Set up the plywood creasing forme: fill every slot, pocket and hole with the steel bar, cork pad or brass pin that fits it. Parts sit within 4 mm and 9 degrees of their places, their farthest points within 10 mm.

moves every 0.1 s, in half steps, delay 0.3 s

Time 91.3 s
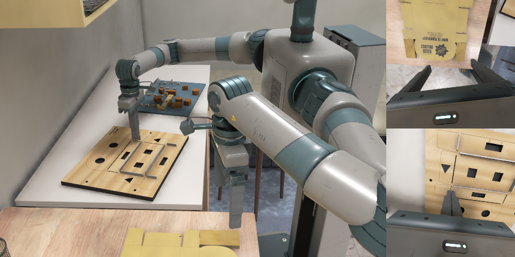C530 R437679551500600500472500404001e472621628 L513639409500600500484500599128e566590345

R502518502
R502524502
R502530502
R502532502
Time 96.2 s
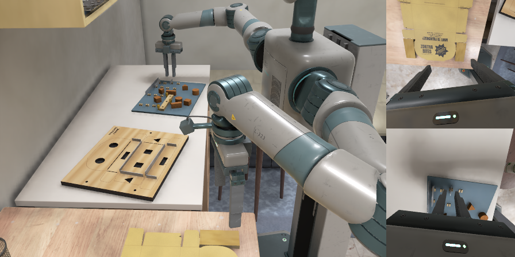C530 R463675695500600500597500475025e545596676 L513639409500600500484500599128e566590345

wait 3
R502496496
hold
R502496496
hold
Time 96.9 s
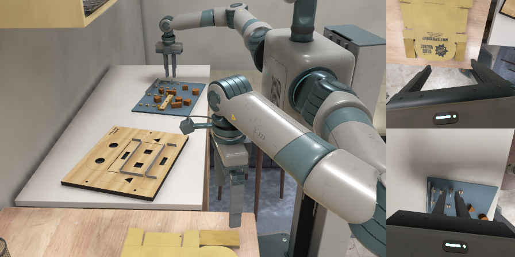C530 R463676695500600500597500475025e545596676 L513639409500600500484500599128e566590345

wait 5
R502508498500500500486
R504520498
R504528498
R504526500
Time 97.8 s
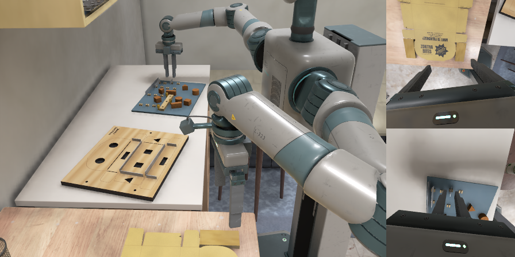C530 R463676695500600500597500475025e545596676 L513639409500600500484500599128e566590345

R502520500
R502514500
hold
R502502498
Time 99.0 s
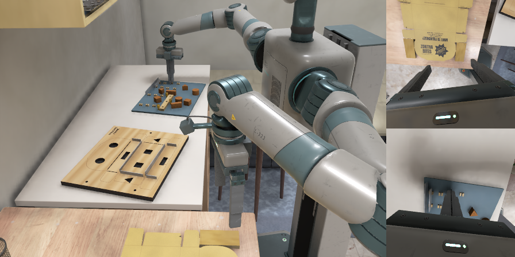C530 R463682695499600500597501475001e545597676 L513639409500600500484500599128e566590345

R502466498
R502442498
R500430492500498500500
R494434460500490500500
R484448421500482500500
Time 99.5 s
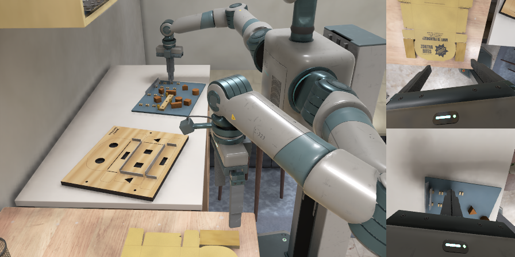C530 R463678695499600500597501475001e546596676 L513639409500600500484500599128e566590345

R478466389500476500500
R475480374500472500500
R475492368500470498500
R476496364498468500500
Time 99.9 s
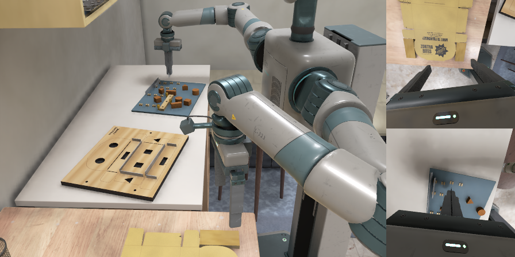C530 R461668684499600500599501484001e546595676 L513639409500600500484500599128e566589345

R476498364498470500500
R475498366498470500500
R475498366498470500500
R473498366498470500500
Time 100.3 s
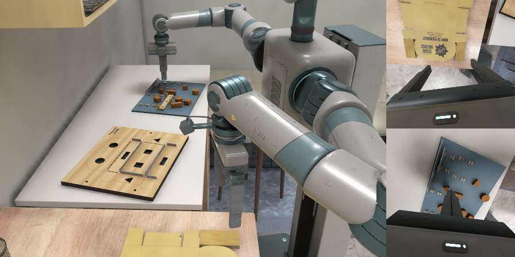C530 R456667660499600500600501503001e540597675 L513639409500600500484500599128e566590345

R475496366498470500500
R475496366500470500500e413526473
R475496366500468500500e410524467
R473498366500468500500e404522461
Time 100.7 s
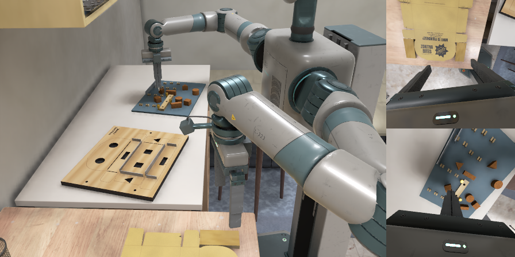C530 R451667636500600500598500522001e528602672 L513639409500600500484500599128e566589345

R475498366498470500500
R475498366498470500500
R475498366498470500500
R475498366500470500500
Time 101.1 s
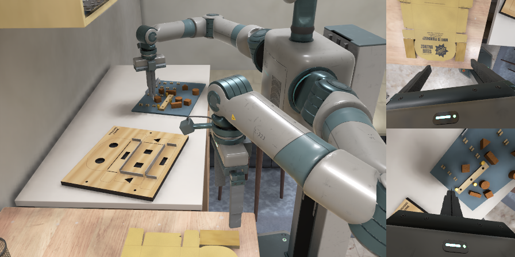C530 R446667612500600500592500540001e512606666 L513639409500600500484500599128e566590345

R473498366500470500500
R473498366500470500500
R475498368498470500500
R475498368498470502500e409508407
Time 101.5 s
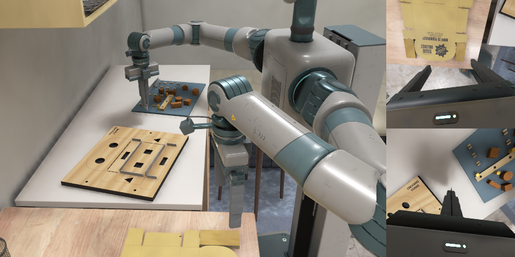C530 R441667588500600500582500557001e494610654 L513639409500600500484500599128e566590345

R475498368498470502500e413508401
R475498368500470502500e416504393
R475496368500470500500
R475498368500470500500
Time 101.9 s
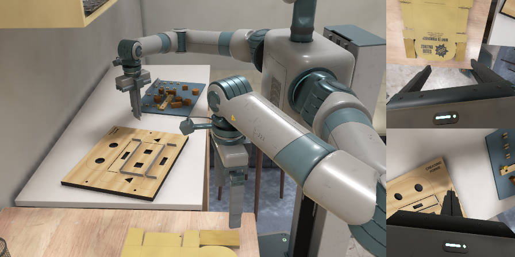C530 R436667565500600500570500571001e477613638 L513639409500600500484500599128e566590345

R475498366498468502500
R475498366498468502500
R475498368498470502500
R475500370500470502500
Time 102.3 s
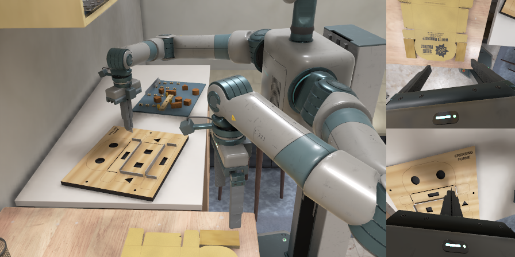C530 R432667541500600500556500583001e464614617 L513639409500600500484500599128e566589345

R475504378500472502500
R478510391498474502500
R483520411498480502500
R488530431498484502500
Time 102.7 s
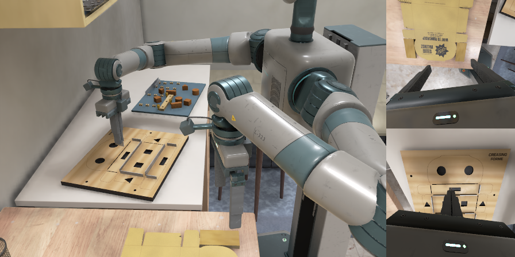C530 R427667517500600501539499592001e456614595 L513639409500600500484500599128e566589345

R492538458
R495538478498494502500
R498530494
R502520500
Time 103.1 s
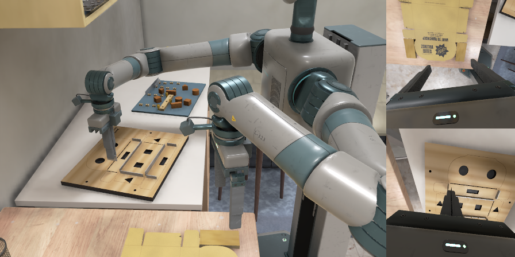C530 R424672503500600500529500596001e454616582 L513639409500600500484500599128e566589345

R502510502500500500500
hold
hold
hold
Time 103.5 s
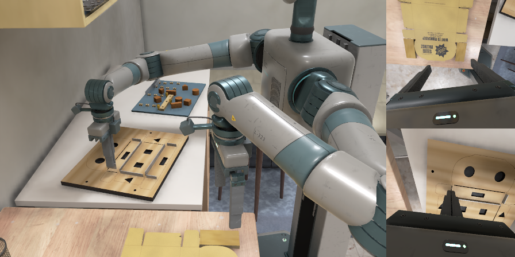C530 R424677502500600500528500596001e454619581 L513639409500600500484500599128e566589345

hold
hold
R502498504
R502498506
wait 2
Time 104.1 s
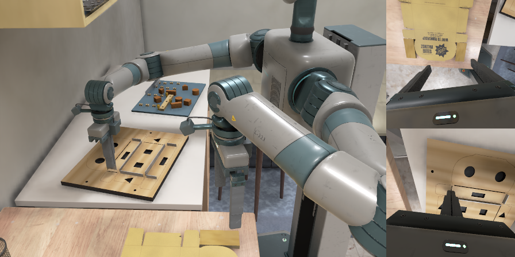C530 R424677502500600500528500596001e454619581 L513639409500600500484500599128e566589345

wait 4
R502504502
R502508504
R502512504
R502512504
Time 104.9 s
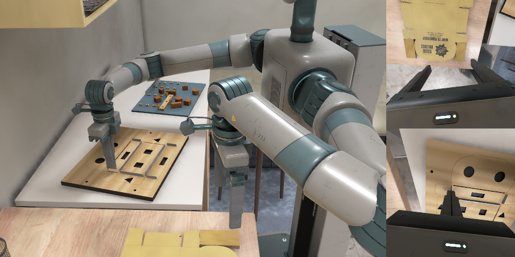C530 R424677502500600500528500596001e454619582 L513639409500600500484500599128e566589345

R502512502
R502514502
R502516502
R502518502
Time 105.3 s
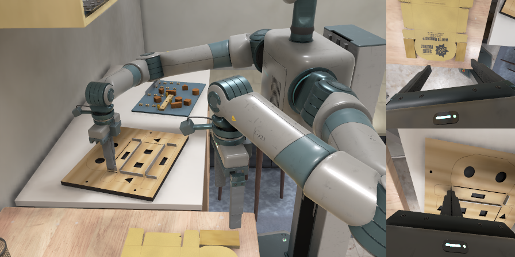C530 R424679502500600500528500596001e454620582 L513639409500600500484500599128e566589345

R502522502
R502528502
R502532502
R502536502
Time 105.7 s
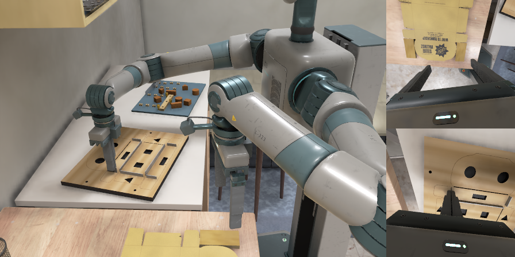C530 R423681502499600500528501596001e455621582 L513639409500600500484500599128e566589345

Re502510498
hold
hold
hold
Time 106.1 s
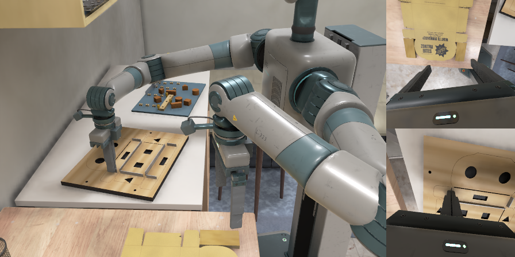C530 R423683502499600500528501596001e455622581 L513639409500600500484500599128e566589345

R504512504
R504500504500500498510
R504498504500500498508
R504496502500500500500
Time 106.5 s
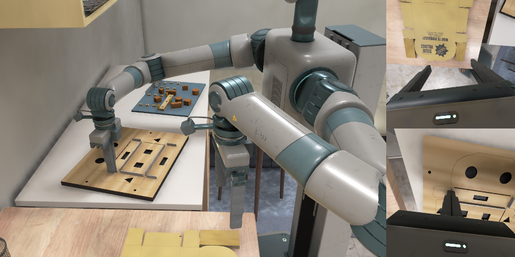C530 R423683502499600500528501596001e455621581 L513639409500600500484500599128e566589345

R504492502
R504492502
R502482502
R500470504
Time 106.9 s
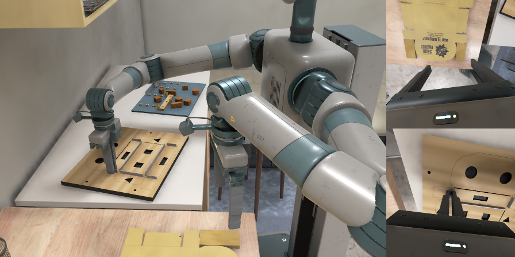C530 R424683502500600500528500596007e455621582 L513639409500600500484500599128e566589345

R501452512500504500500
R504442528500508500518
R507446560500516500500
R509458593500522500500
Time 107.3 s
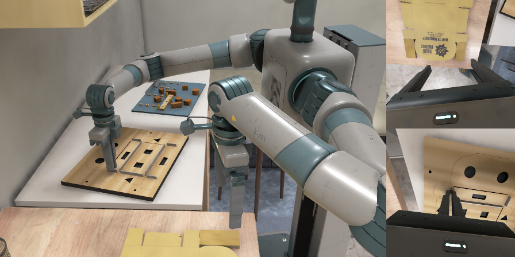C530 R424679503500600500528500596007e454619582 L513639409500600500484500599128e566589345

R511478619500528498500
R513488631500532500500
R515496633500534498500
R515498633500534500500
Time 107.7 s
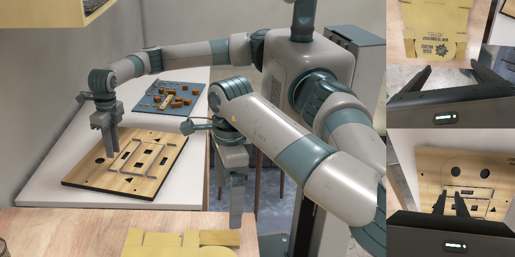C530 R425671517499600500540500592025e456616595 L513639409500600501484499599128e566589345

R513498633500532498500e548494609
R513500633500532498500
R513500633500534498500
R515500633500534500500
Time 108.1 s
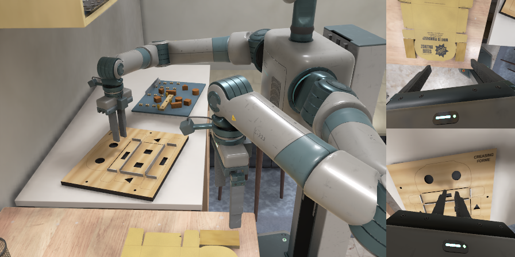C530 R427671540499600500558501582025e464616616 L513639409500600501484499599128e566589345

R513498633500534500500
R513498633502532500500
R513498633502532498500
R513498633500534500500
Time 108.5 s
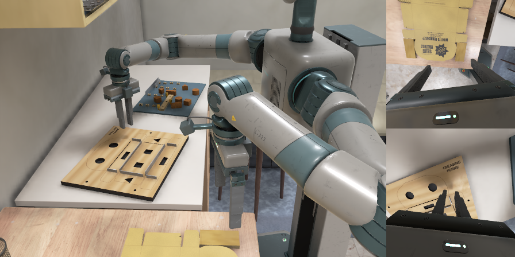C530 R429671564499600499574501568025e475615635 L513639409500600500484500599128e566589345

R513498633500534500500
R515500633500534500500
R515500633502532500500e571478558
R513498633502532500500
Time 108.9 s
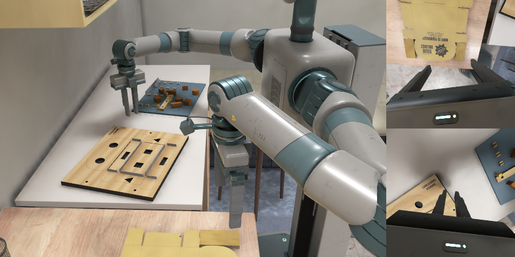C530 R431671588500600499586501551025e489613650 L513639409500600500484500599128e566589345

R513498631500534500500
R513498631500534500500
R513498633500534500500
R513498633502532500500
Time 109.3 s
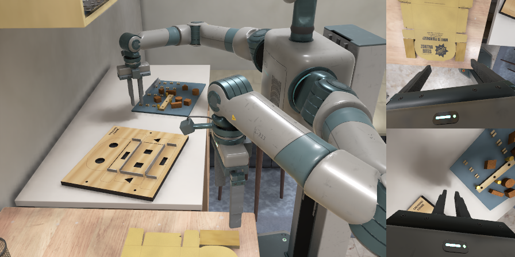C530 R433671612500600500595500532025e503609660 L513639409500600500484500599128e566589345

R513498631502534500500
R513498631502534500500
R513500631500534500500
R513498629500532500500
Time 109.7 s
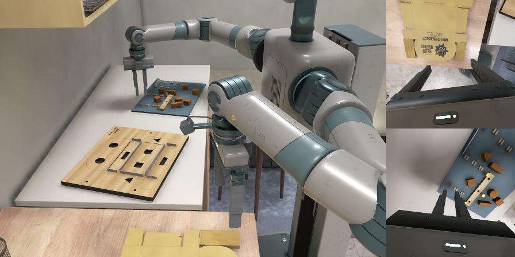C530 R435671635500600500599500512025e514607667 L513639409500600500484500599128e566589345

R513500623502530500500
R512502611502528500500
R511506597502524502500
R510510581502520502500
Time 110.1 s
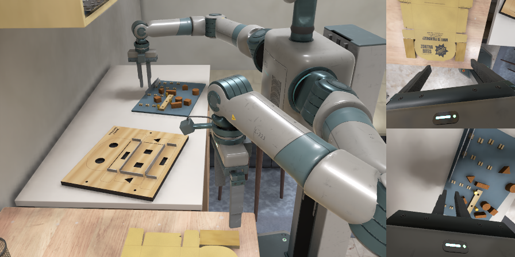C530 R436671659500600499600500491025e521605670 L513639409500600500484500599128e566589345

R507514560502516500500
R506516542502512500500
R505516524
R503512514502504500500
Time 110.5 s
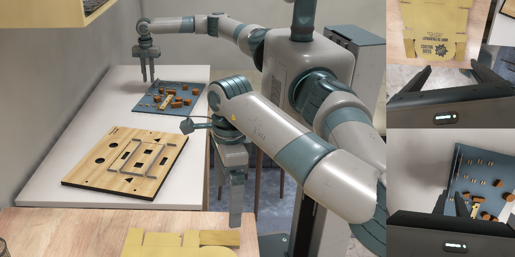C530 R438673674500600499598500478025e523604670 L513639409500600500484500599128e566589345

R502506504
R502502500
hold
hold
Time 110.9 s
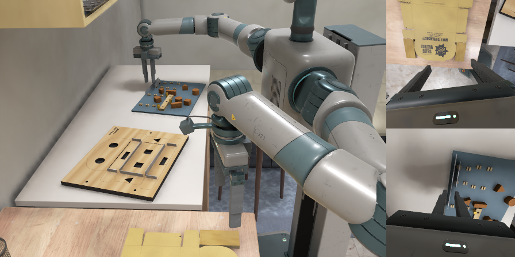C530 R438676678500600500597500475025e523605670 L513639409500600500484500599128e566589345

hold
hold
hold
R502496496
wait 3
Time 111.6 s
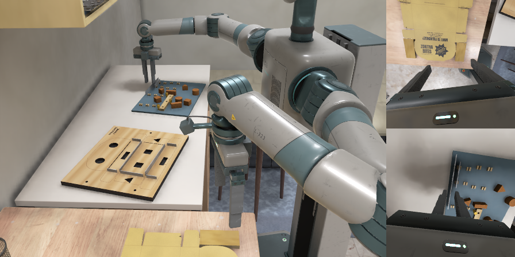C530 R438676678500600500597500474025e523605670 L513639409500600500484500599128e566589345

R502508498500500502486
R502518498
R504526498
R502526498
R502522498
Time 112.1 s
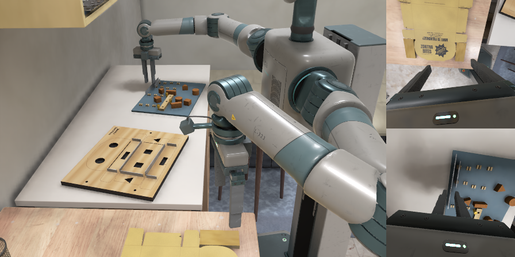C530 R438677677500600500597500474012e523605671 L513639409500600500484500599128e566589345

R500516498
hold
hold
hold
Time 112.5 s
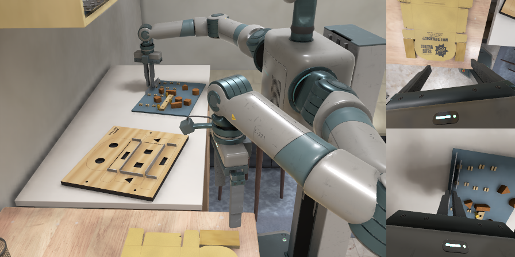C530 R438682677500600500597500474011e523606670 L513639409500600500484500599128e566589345

R502496498500500500488
hold
hold
hold
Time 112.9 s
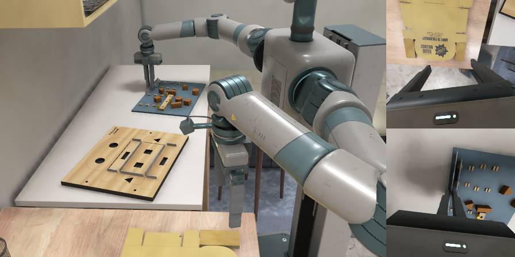C530 R438682677499600500597501474009e523606670 L513639409500600500484500599128e566589345

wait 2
R502484500
R502468500
R504444500
R502430492
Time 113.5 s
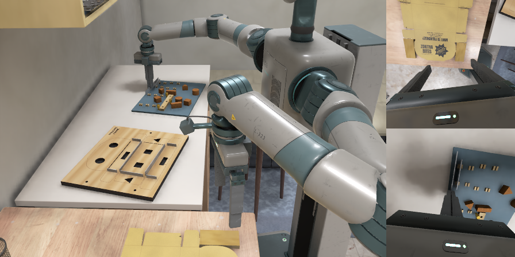C530 R438682677500600500597500474001e523606670 L513639409500600500484500599128e566589345

R500432462
R496446424
R492466391e482496495
R491480375e472502490
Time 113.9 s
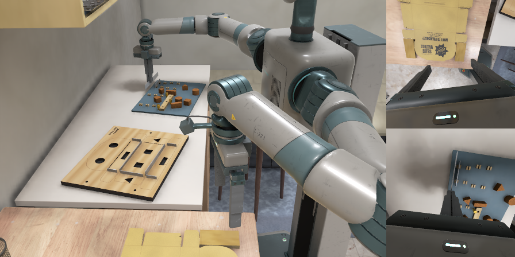C530 R438672675499600500597501474001e524604671 L513639409500600500484500599128e566589345

R489490369e467502488
R489496367
R491496367
R491498367
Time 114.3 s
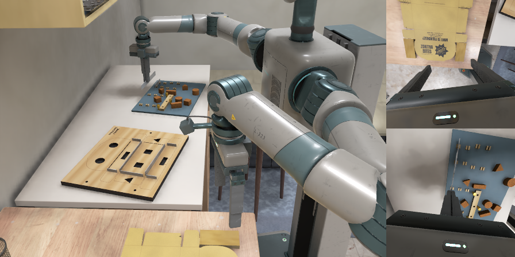C530 R436667655499600501597501474001e520604669 L513639409500600500484500599128e566589345

R491496367498502500500
R489498367
R489498367
R489498367
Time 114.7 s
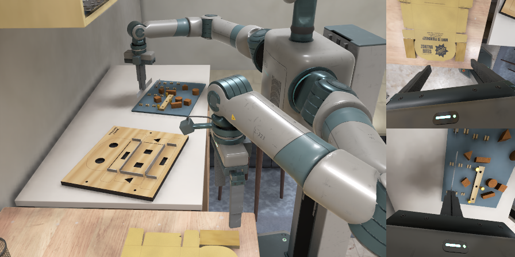C530 R434667631499600501597501474001e512606666 L513639409500600500484500599128e566589345

R489496367
R489496369e421514444
R489496369e419512437
R491496369e420514431
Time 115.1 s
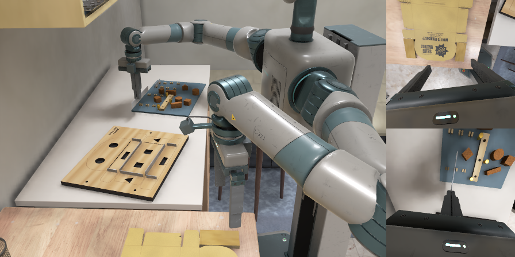C530 R432667608500600500596501473001e500610658 L513639409500600500484500599128e566589345

R491498367e420516425
R491498367e420512419
R489498367
R489498369498502500500
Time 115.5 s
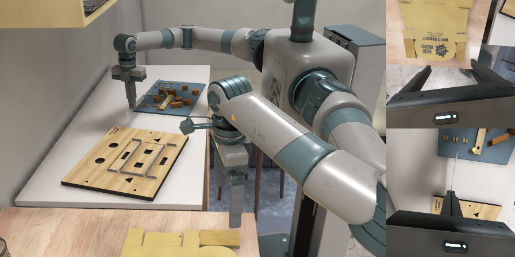C530 R430667584500600500596500473001e486612647 L513639409500600500484500599128e566589345

R489498369
R491498371
R491498369500500500500
R491500371
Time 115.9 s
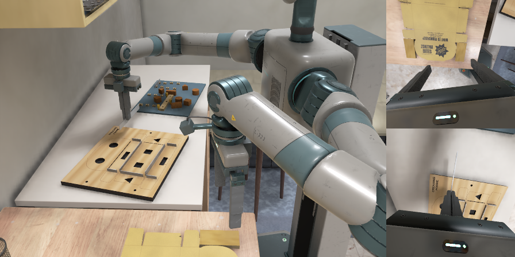C530 R427667560500600500596500473001e472614631 L513639409500600500484500599128e566590345

R491504377
R492512391
R493522411e471510418
R496530432e481512439
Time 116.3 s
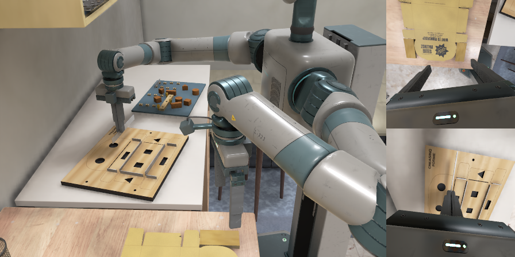C530 R425667537500600500596500473001e462616612 L513639409500600500484500599128e566590345

R498536458
R499536480
R500530496
R502520502
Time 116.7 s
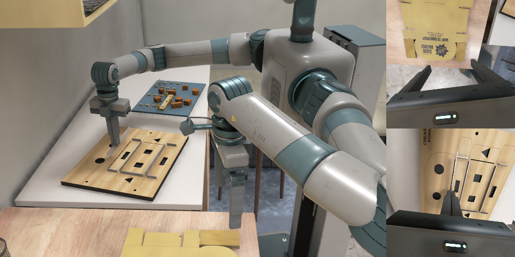C530 R424672523500600500596500473001e458618600 L513639409500600500484500599128e566589345

R502510502
hold
hold
hold
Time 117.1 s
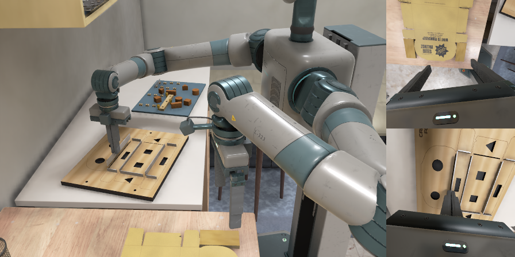C530 R424677522500600500596500473001e458621599 L513639409500600500484500599128e566589345

hold
hold
R502498504
R502498506
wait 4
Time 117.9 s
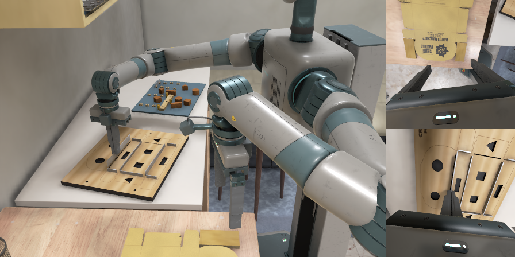C530 R424677522500600500596500473001e458621600 L513639409500600500484500599128e566589345

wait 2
R500502502
R500506502500502500500
R500510502
R502512502
R502512502
R502514502
